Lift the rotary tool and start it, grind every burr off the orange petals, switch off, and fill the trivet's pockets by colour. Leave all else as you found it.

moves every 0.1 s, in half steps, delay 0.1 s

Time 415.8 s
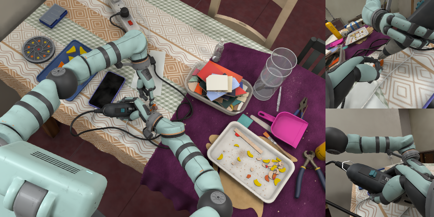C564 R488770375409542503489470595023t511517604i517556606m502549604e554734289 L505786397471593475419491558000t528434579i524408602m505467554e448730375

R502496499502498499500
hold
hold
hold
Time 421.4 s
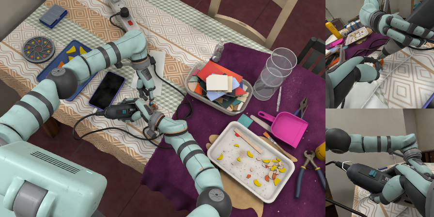C564 R489771374409542498484471594023t511517604i517556606m502549604e554733290 L505786397471593475419491558000t528434579i524408602m505467554e448730375

hold
hold
R501498502
R500498503500502500500
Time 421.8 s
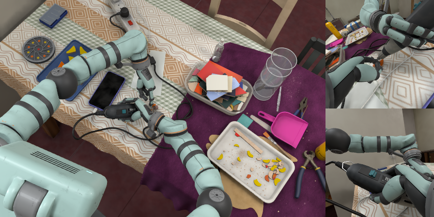C564 R488771374409542498485471594023t511517604i517556606m502549604e553733290 L505786397471593475419491558000t528434579i524408602m505467554e448730375

hold
R498496501500502500500 Li493512503
hold
R501496502502502499500
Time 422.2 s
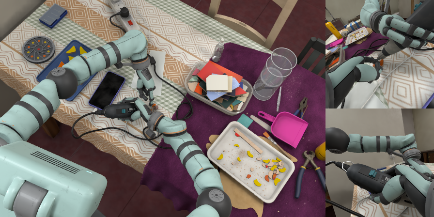C564 R488771375409542500486471595023t511517604i517556606m502549604e553733290 L505786397471593475419491558000t528434579i524408602m505467554e448730375

R501496502
R500496500500500500500
hold
hold
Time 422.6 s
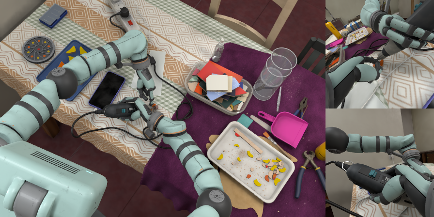C564 R488771375409542501487470595023t511517604i517556606m502549604e554734290 L505786397471593475419491558000t528434579i524408602m505467554e448730375

hold
Li494511503
hold
R500496500
